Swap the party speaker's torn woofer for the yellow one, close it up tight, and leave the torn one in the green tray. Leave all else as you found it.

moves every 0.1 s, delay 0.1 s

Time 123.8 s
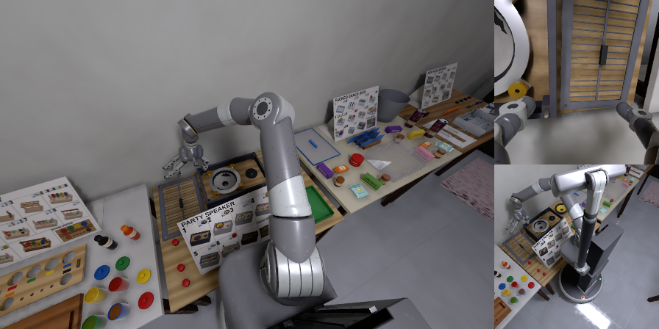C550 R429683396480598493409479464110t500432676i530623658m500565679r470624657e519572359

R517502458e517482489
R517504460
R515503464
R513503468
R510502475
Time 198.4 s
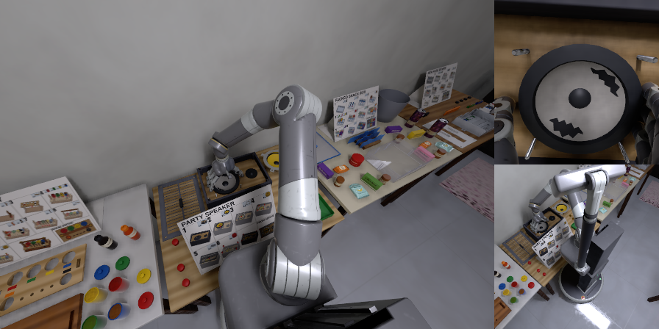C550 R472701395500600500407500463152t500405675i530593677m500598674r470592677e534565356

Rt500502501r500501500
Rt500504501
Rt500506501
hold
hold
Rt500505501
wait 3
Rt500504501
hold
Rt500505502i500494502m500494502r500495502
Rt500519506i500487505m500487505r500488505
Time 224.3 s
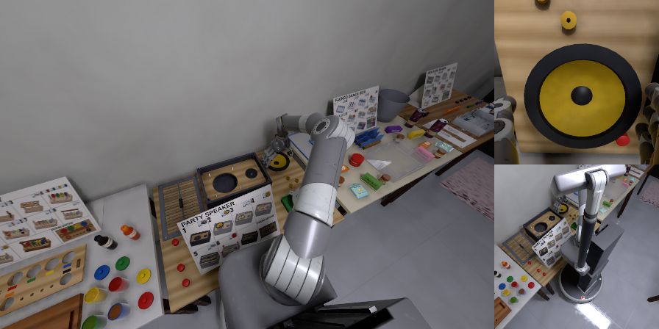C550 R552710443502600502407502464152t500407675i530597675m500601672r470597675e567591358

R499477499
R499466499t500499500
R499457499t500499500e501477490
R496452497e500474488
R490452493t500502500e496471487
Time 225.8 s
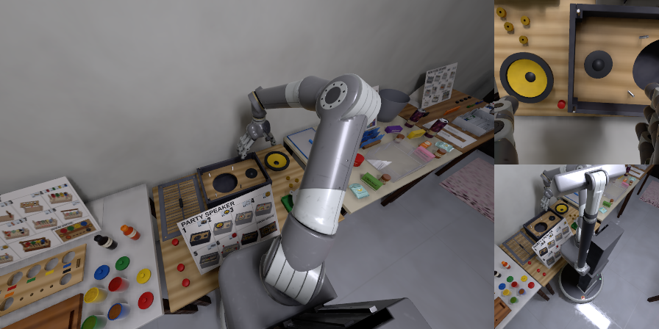C550 R514664419502600502407503464152t500408676i530597675m500601672r470597675e556553340

R455498473t500502500e483491496
R455498472499499500500
R456497472
R456498473t500498500
R457503473
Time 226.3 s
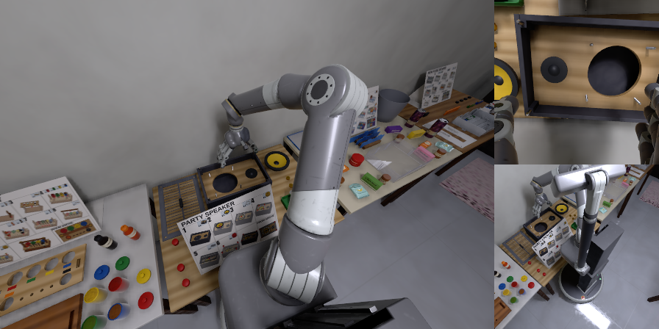C550 R489663404502600502407503463152t500409676i530597675m500601672r470597675e546547338

R458510473t500499500
R468523480t500502500e486509512
R481538489
R493542496
R498537499t500498500
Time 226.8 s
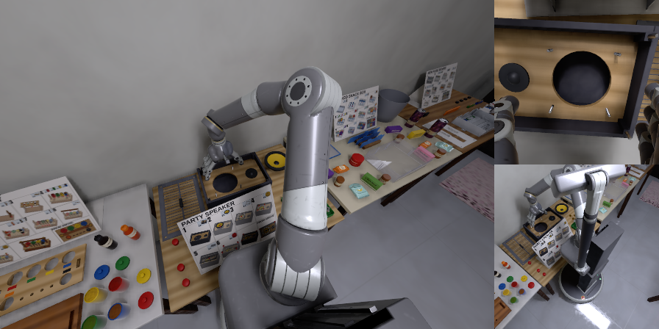C550 R472676394503600501407503463152t500409676i530597675m500601672r470597675e536550343

R500523499
R501509500t500499500
Rt500503500
hold
Rt500501500
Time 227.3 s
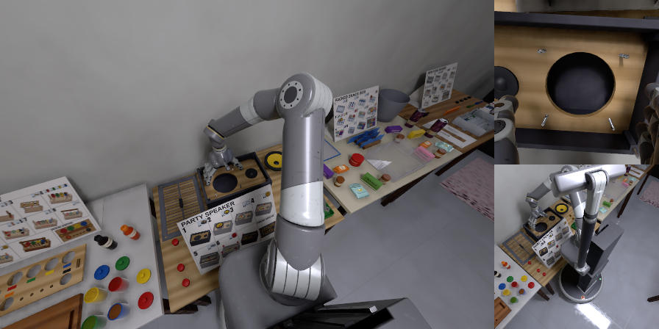C550 R472684394502600501407503463152t500408676i530597675m500601672r470597675e534555347

R500500500t500497500
hold
Rt500501500
Rt500504500
Rt500502500
R503491502t500486492i500505496m500501499r500505496
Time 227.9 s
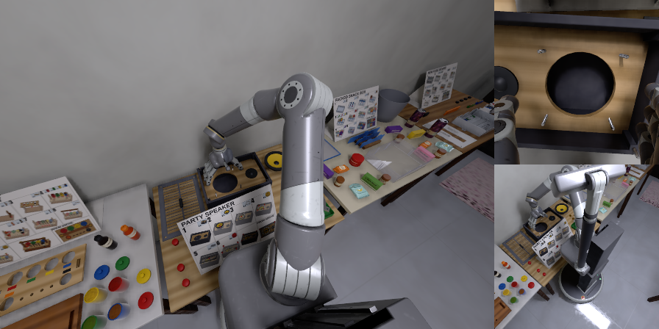C550 R472684394502600501407502463152t500410676i530597675m500601672r470597675e534555347

R508476505
R520472512r500504497
R534484520e522497494
R542496526i500501500
R545499529
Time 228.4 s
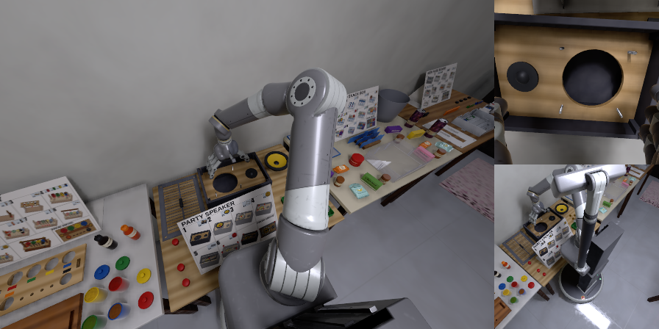C550 R480675399502600502407503463152t500397669i530601671m500602671r470602671e540551343

R544498528
R543498527
R544499527
R545499528e521510502
R544498527
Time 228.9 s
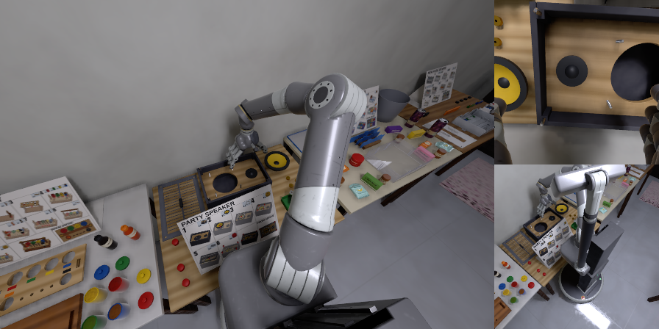C550 R505674414502600501407502463152t500396669i530602671m500602671r470602671e551554343

R544500527
R543503527
R543506527500501500500
R542510527
R542515526
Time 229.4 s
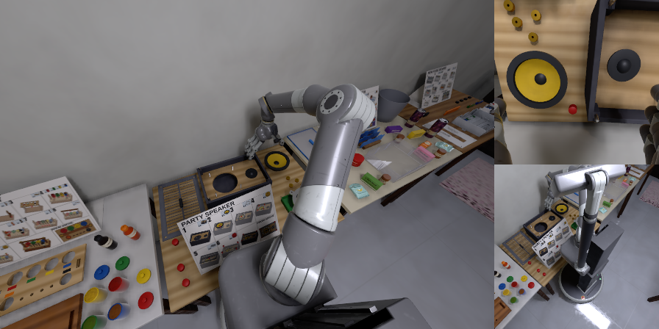C550 R529675429501600501407501463152t500396669i530602671m500602671r470602671e561562346

R538523524e514527511
R533531521
R526538516
R517542511
R509542507
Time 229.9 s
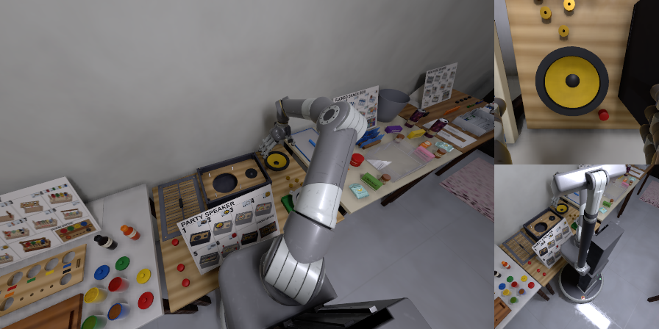C550 R549689441501600500407501464152t500396669i530602671m500602671r470602671e566578353

R503536503
R501525501
R499511500
hold
hold
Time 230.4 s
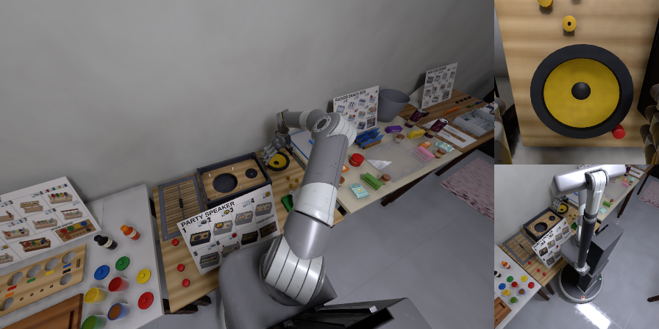C550 R552705443502600501407502464152t500396669i530602671m500602671r470602671e567588358

hold
R500510499
R500519499
R500520499
R500514500
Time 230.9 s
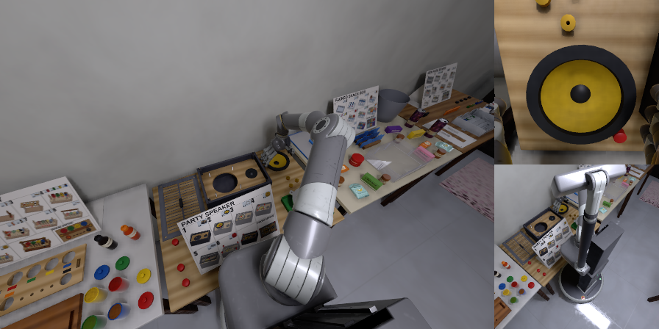C550 R551710443502600501407502464152t500396669i530602671m500602671r470602671e567590359

R500508499
Re504503499
hold
hold
Rt500502502i500496503m500495503r500495503
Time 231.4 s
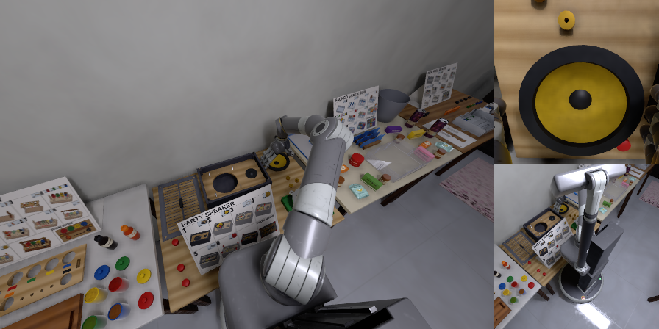C550 R552714442502600501407502464152t500396669i530602671m500602671r470602671e568593359

Rt500503502i500495503
Rt500504502i500494503m500495503r500495503
Rt500505503i500494503m500496503r500496503
Rt500503502m500501500r500496503
Ri500497502r500495503
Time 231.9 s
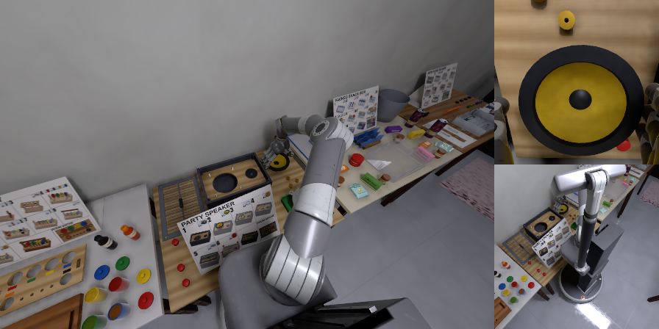C550 R551714442502600501407502464152t500400671i530596675m500598674r470597675e568593359

Rt500503502i500497502m500501499r500493502
Rt500503502i500497502r500493501
Rt500504503i500496502r500500501
Rt500505503i500496501r500502500
Rt500506502i500501500
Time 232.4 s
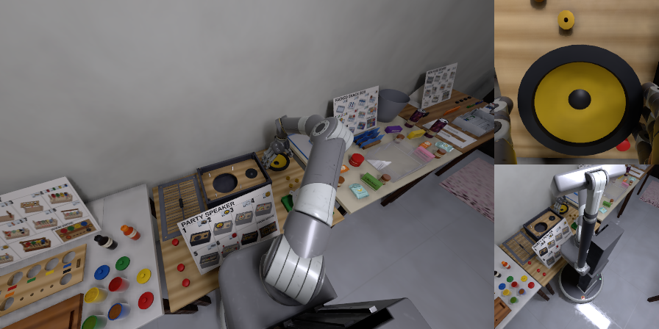C550 R551714442502600501407502464152t500403674i530591678m500599674r470591677e568593359

Rt500506501i500501500
Rt500503500
hold
Rt500503500
Rt500504500
Rt500504500
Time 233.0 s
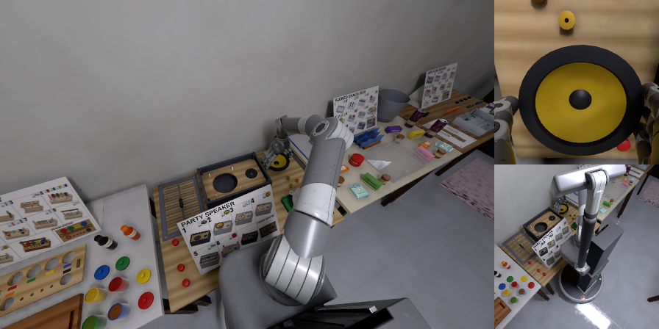C550 R551714442502600501407502464152t500411676i530593677m500599673r470593677e568593359

Rt500505502i500494502m500496502r500495502
Rt500518507i500487505m500489505r500488505
Rt500532508i500480507m500482507r500481507
Rt500537507i500480506m500482506r500480506
Rt500537506i500480506m500483506
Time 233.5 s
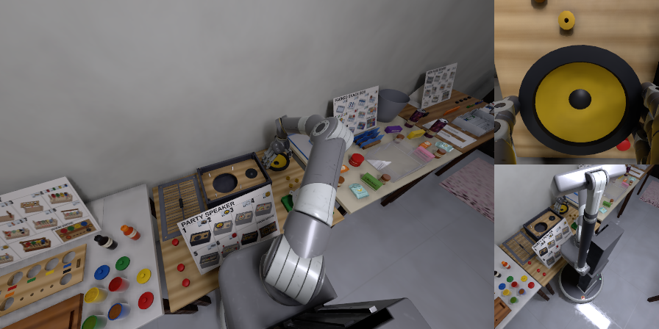C550 R551713442502600501407502464152t500413677i530590678m500596675r470591678e568593359

hold
R500501501
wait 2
R500500501
R500498501
R500495501
R500492500
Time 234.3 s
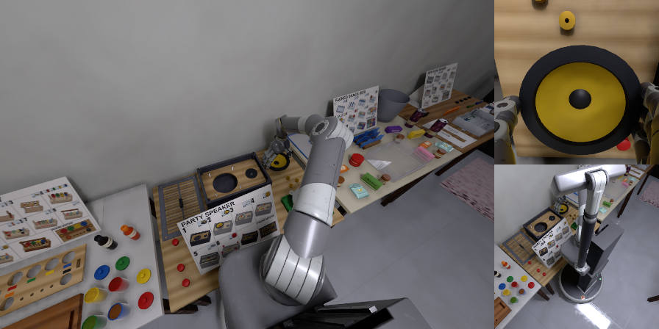C550 R551713442502600501407502464152t500414677i530589679m500595675r470590678e567593359

R500488500
R500484500
R500476500
R500469499
R499459499
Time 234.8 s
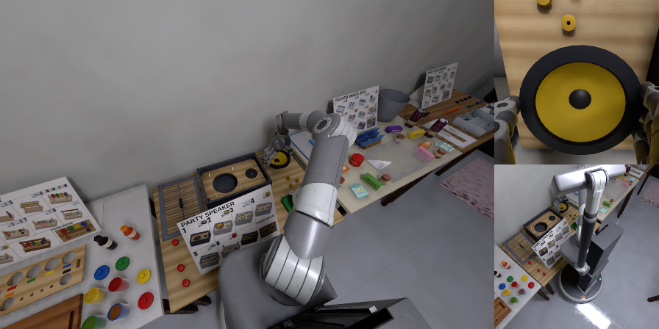C550 R551706442502600501407502464152t500414677i530589679m500595675r470590678e567589357

R498452498
R494448496
R488449491e497471486
R478452486
R471458482
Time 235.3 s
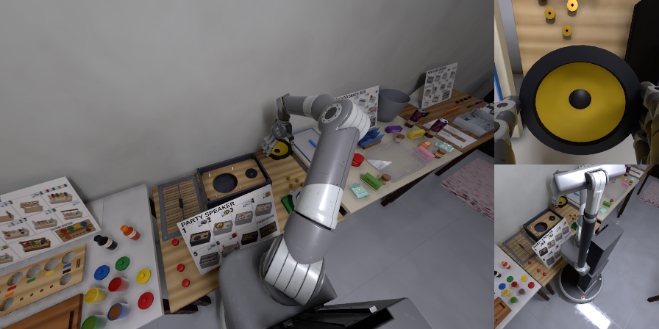C550 R548680440502600501407502464152t500414677i530589679m500595675r470590678e566573351

R465466478
R461473475
R458480473
R457485473
R456489472499499501500e488485492
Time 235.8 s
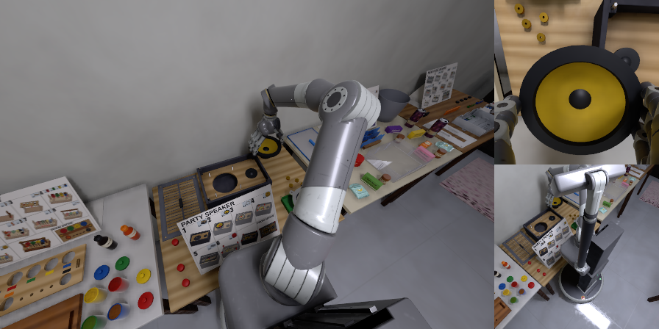C550 R527666427502600501407502464152t500414677i530589679m500595675r470590678e559557343

R456491472e489487493
R456493472e486487494
R455494472e483488495
R455495472e483490495
R456495471e482491495
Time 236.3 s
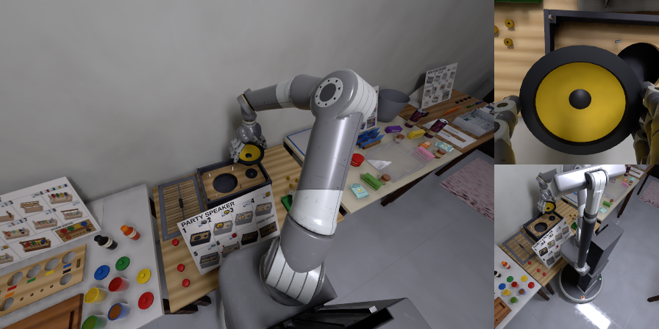C550 R502664412502600501407502463152t500414677i530589679m500595675r470590678e552550339

R457494471e482492496
R456495472e481493498
R456502473e480497502
R460511474e481502506
R472526482e485510513
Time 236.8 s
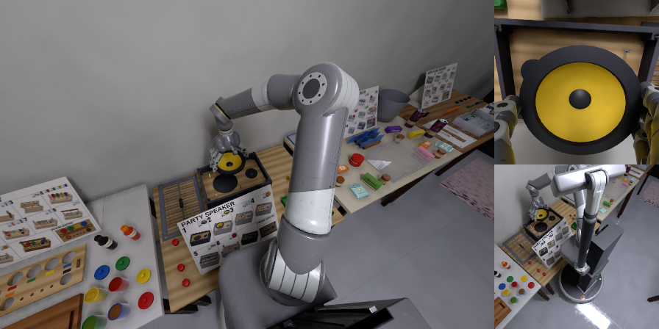C550 R478664397502600501407502463152t500414677i530589679m500595675r470590678e541546338

R486537490e490517518
R496539497e494518518
R500532499e496516515
R500516499e499509508
R501503500
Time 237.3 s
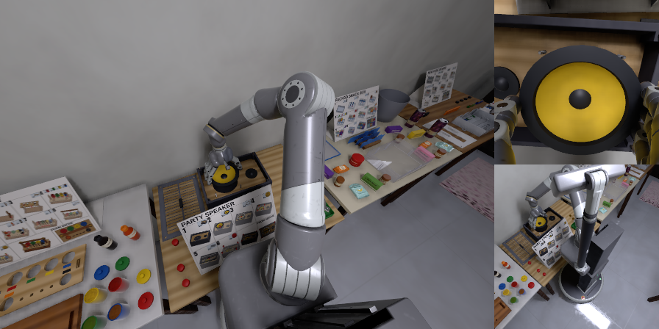C550 R472683393502600500407502463152t500414677i530589679m500595675r470590678e535554346

hold
hold
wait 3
R501496500
hold
hold
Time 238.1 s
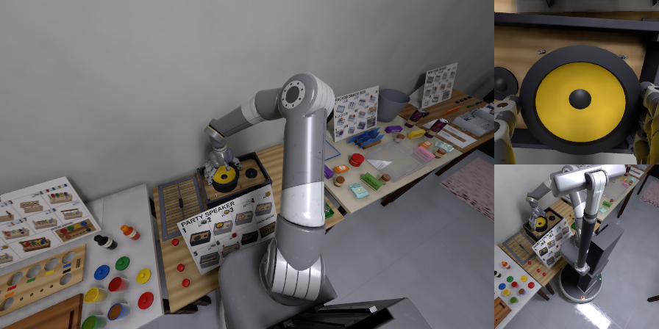C550 R472683393501600501407501463152t500414677i530589679m500595675r470590678e535554347

hold
R500511499
R500524499
R500529500
R500526500
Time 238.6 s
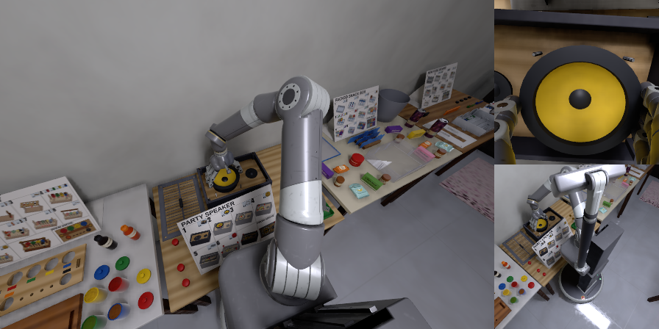C550 R472691393501600500407502463152t500414677i530589679m500595675r470590678e534557349

R500519499
R500512499
R501505500
hold
hold
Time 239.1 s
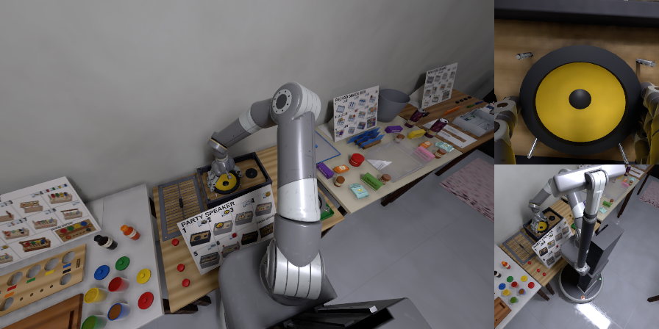C550 R472700393501600501407502463152t500414677i530589679m500595675r470590678e532563354

R500500499t500528506i500486505m500489505r500486505
R500502499t500509503i500495502m500496502r500495502
Rt500499500i500501500m500501500r500501500
R500500499t500498500i500502499m500502498r500502499
Rt500497500i500503498m500503497r500503498
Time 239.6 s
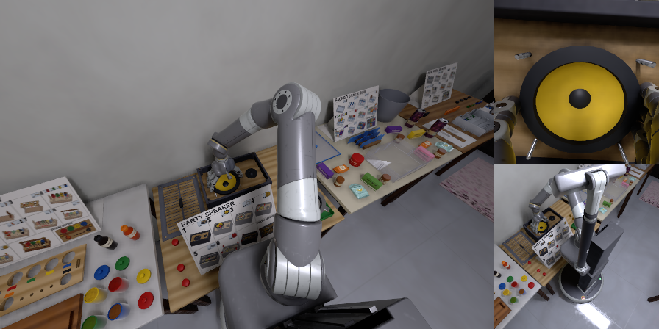C550 R472700393501600501407501463152t500412677i530591678m500596675r470591678e532563354

R500498500t500496500i500504498m500504497r500504498
R500485500t500485492i500513491m500513491r500511493
R502470500t500482489i500515490m500515490r500513491
R511463504t500485490i500511492m500510493e515481485
R522465509m500502498e521483485
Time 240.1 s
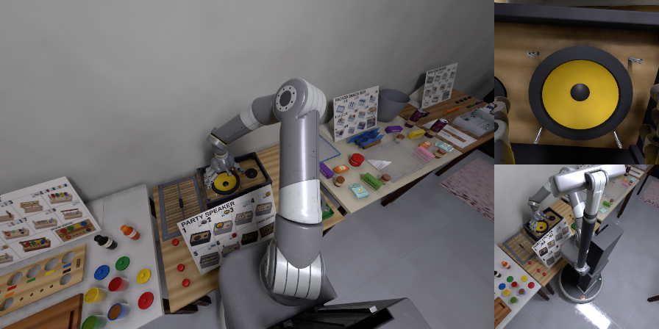C550 R473692394501600501407501463152t500397670i530604670m500610665r470603670e533559351

R535478515499501500500m500497502r500503498e524489488
R544491517499502500500m500496503e526496491
R549498517500502500500e528499492
R551499514500502500500
R551499511500502500500
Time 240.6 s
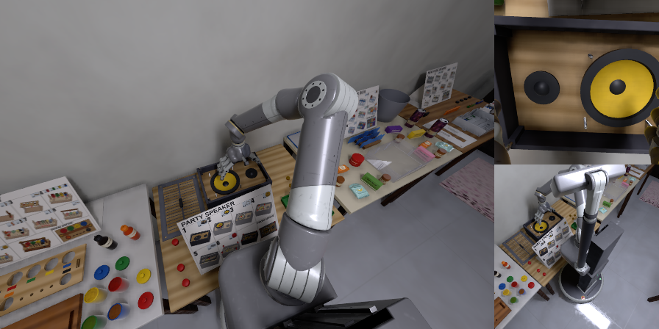C550 R492683400501600501406501465152t500391666i530607667m500608667r470607667e547554344

R551499508500502500500
R552499504
R553499501499502500500
R552499497e526498485
R551499494500502500500e525497482
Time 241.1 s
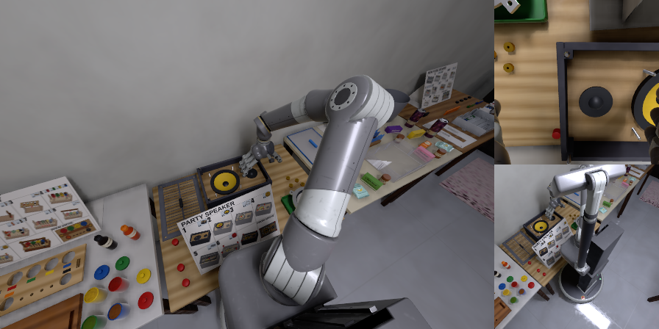C550 R523683404500600500405500468152t500391666i530607667m500607667r470607667e561552338

R550499490500502500500e523495480
R549499486500502500500e521494479
R548500482500502500500e519493477
R548499479500502500500e518493475
R546499476500502500500e516493473
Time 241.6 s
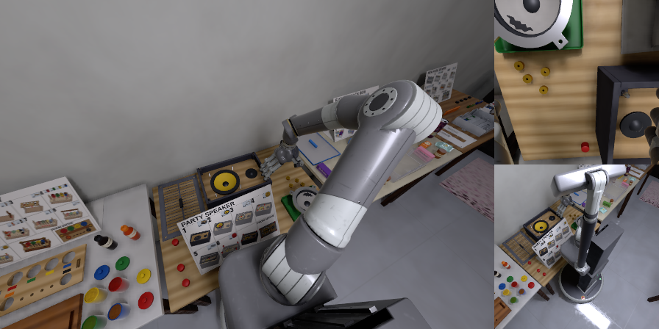C550 R551683396499600500404499471152t500391666i530607667m500607667r470607667e573550326

R544500473500502500500e514493473
R542502470499502499500e513493473
R540504468499502500500
R537510467
R534517467500502500500
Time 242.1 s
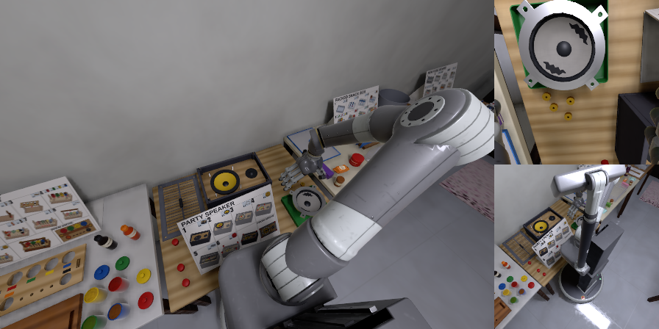C550 R574684380499600500403499474152t500391666i530607667m500607667r470607667e582546311

R527527472
R520534478
R513535487
R506530494
R501517498
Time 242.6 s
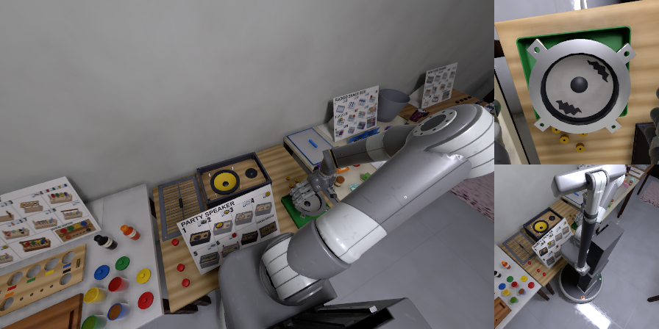C550 R586700368498600500403498476152t500391666i530607667m500607667r470607667e589551307

R500505499
hold
hold
R499510501
R499521501499500501500
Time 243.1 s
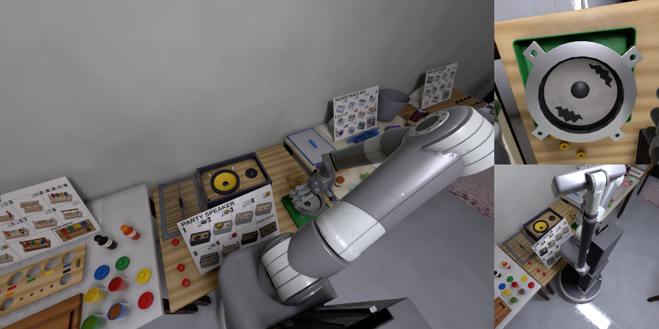C550 R586703368499600500403499476152t500391666i530607667m500607667r470607667e591553310

R499522501
R500516500500500500500
R499508500
Re502502500
hold
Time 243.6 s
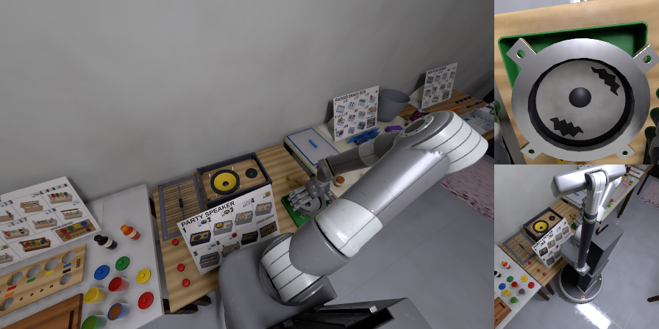C550 R586712368498600499403498476152t500391666i530607667m500607667r470607667e593559315

hold
Rt500509505i500497503m500496503r500496503
Rt500509506i500496504m500495504r500495504
Ri500495504r500495504
Rt500504503i500493504m500495503r500495503
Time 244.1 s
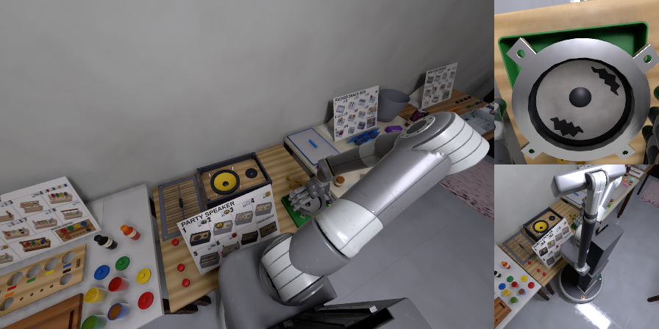C550 R586712368498600499403498476152t500397670i530604670m500604670r470604670e593559315

Rt500506504i500492505m500499500r500494504
Rt500507504r500495504
Rt500507504i500495503m500501499r500495503
Rt500506503i500494504r500493504
Rt500500499i500498501m500501500r500493504
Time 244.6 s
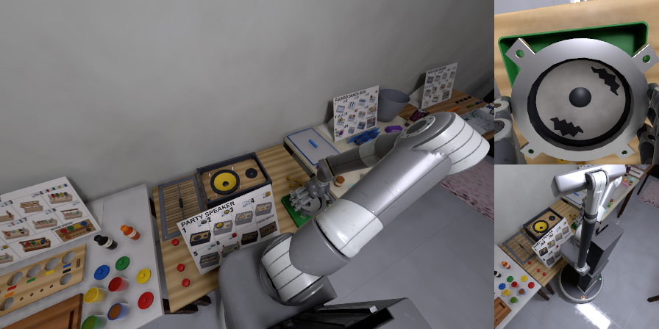C550 R586712368498600500403498476152t500404674i530596675m500604670r470596675e594559315

Rt500503501i500497501m500499500r500497501
Rt500509504i500494502m500496502r500495502
Rt500516506i500491503m500493503r500492502
Rt500517506m500494503r500491503
Rt500516506m500494503
Ri500491504
Rr500491504
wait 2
R500499500
R500497500
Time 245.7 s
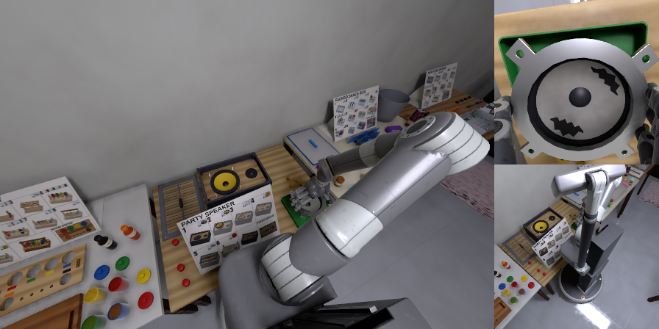C550 R586711368498600499403498476152t500406675i530595676m500602671r470595676e594559315

R500495500
R500493500
R500490500
R499487500
R499481501
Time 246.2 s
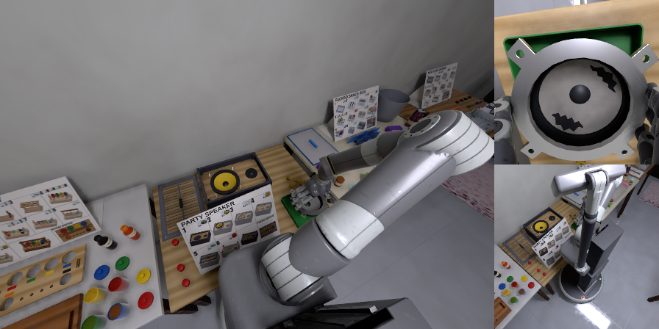C550 R586708368498600500403498476152t500406675i530595676m500602671r470595676e593557313

R498475502
R494467508
R488462514500499500500
R480464522
R473471528e488493507
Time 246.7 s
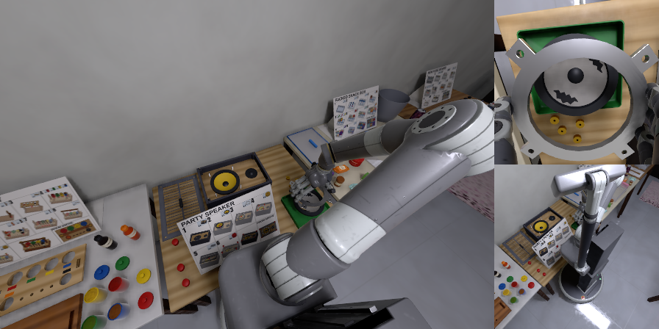C550 R582691372499600500403499475152t500406675i530595676m500602671r470595676e587549307

R467479532499499500500
R464486533500498500500
R460492532
R458496530500499501500
R457498528500498501500
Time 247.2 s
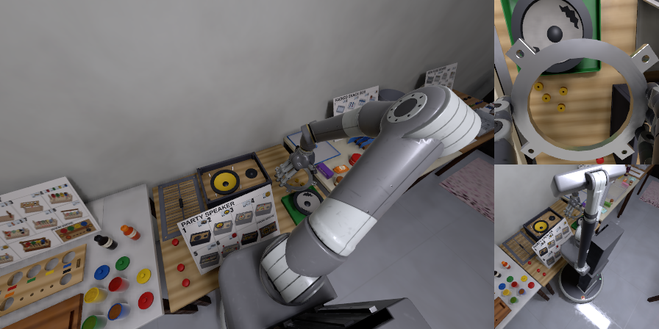C550 R562683390499600499404498473152t500406675i530595676m500602671r470595676e580547316

R456500525500498500500
R454500521500498500500
R452500518e483508523
R452500514501498500500e482507521
R451500511e480506519
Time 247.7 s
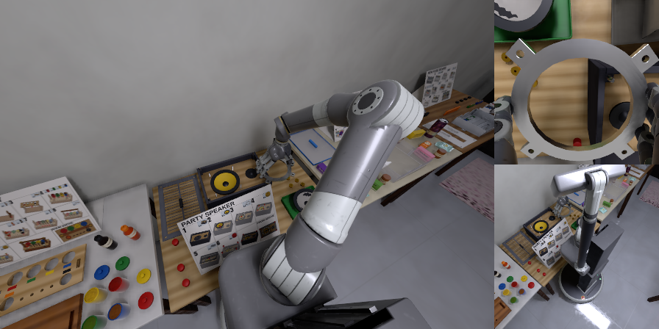C550 R537683402498600499405498470152t500406675i530595676m500602671r470595676e571552331

R449500507501498500500
R449500503
R449500500500498501500
R449500497
R450500494500498500500
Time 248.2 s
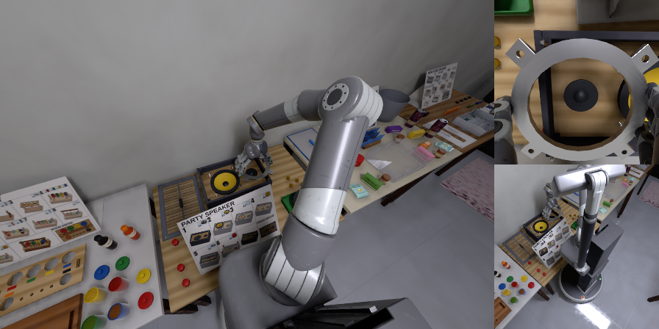C550 R509683405498600499406498467152t500406675i530595676m500602671r470595676e558554341

R450500491
R451500487501499501500e477502509
R452501485501499501500e478502508
R454505483500498501500e476504509
R459511484e476508510
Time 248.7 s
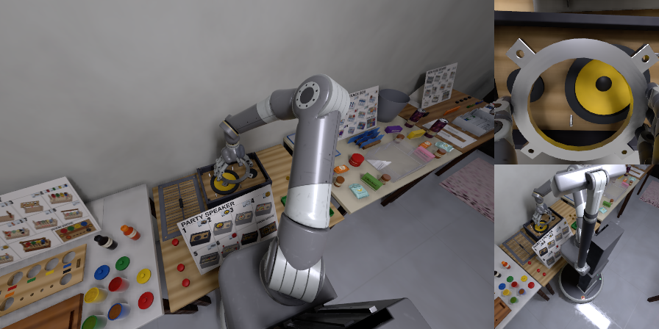C550 R482684399499600499406498465152t500406675i530595676m500602671r470595676e543555346

R473520489500499500500e482512511
R489525495
R498517498
hold
R500499499
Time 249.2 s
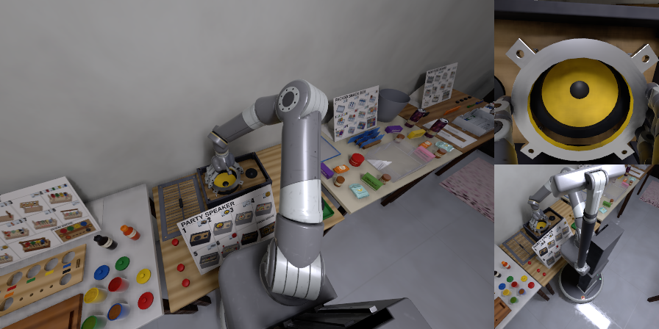C550 R472693394499600499407499464152t500406675i530595676m500602671r470595676e535560352

hold
hold
hold
R500499499
R500501498i500492503m500493503r500492503
R500508498
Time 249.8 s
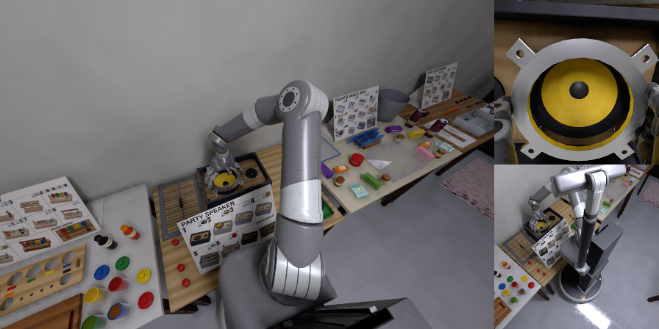C550 R472693394499600499407498464152t500406675i530595676m500602671r470595676e535560352

R500515499
R500515500
R500511500
R500505499
hold
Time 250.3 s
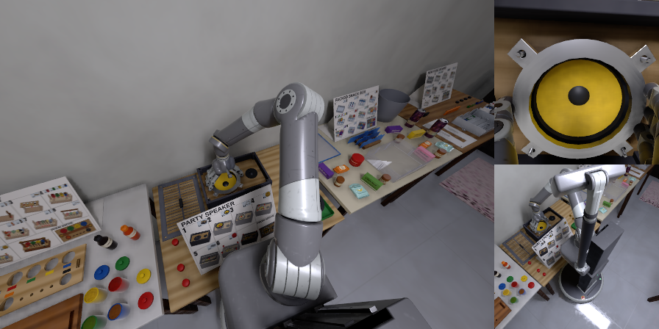C550 R472699394498600499407498464152t500408676i530594676m500600671r470595676e534563354

hold
R500503499
Rt500510504i500493503m500496502r500493503
R500504499501500498500t500503502i500498501m500499501r500498501
Rt500499500i500501500m500501500r500501500
